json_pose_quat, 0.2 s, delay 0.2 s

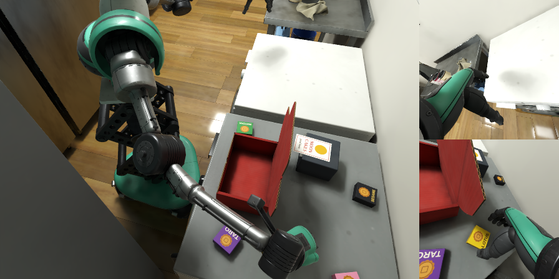R 350 -712 77, -12 7 -99, 97 22 -10, 78, tips 15 1 125, 21 94 125, 4 93 125, -12 94 122, -28 95 107. L 571 239 202, 0 0 -100, -100 0 0, 96, tips 15 12 123, 21 -106 124, 4 -106 125, -12 -107 122, -28 -104 102. Base. Camera 139 -835 720, 12 60 -79, 98 -19 0
{"right": {"position": [0.350, -0.712, 0.077], "rotation": [0.068, -0.623, -0.780, 0.012], "gripper": 0.078, "thumb": [0.015, 0.001, 0.125], "index": [0.021, 0.094, 0.125], "middle": [0.004, 0.093, 0.125], "ring": [-0.012, 0.094, 0.122], "little": [-0.028, 0.095, 0.107]}, "left": {"position": [0.571, 0.239, 0.202], "rotation": [0.000, 0.707, -0.707, 0.000], "gripper": 0.096, "thumb": [0.015, 0.012, 0.123], "index": [0.021, -0.106, 0.124], "middle": [0.004, -0.106, 0.125], "ring": [-0.012, -0.107, 0.122], "little": [-0.028, -0.104, 0.102]}, "base": [0.000, 0.000, 0.000]}

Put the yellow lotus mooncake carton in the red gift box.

{"right": {"position": [0.344, -0.711, 0.030], "thumb": [0.015, 0.000, 0.125], "index": [0.021, 0.093, 0.124], "little": [-0.027, 0.095, 0.107]}}
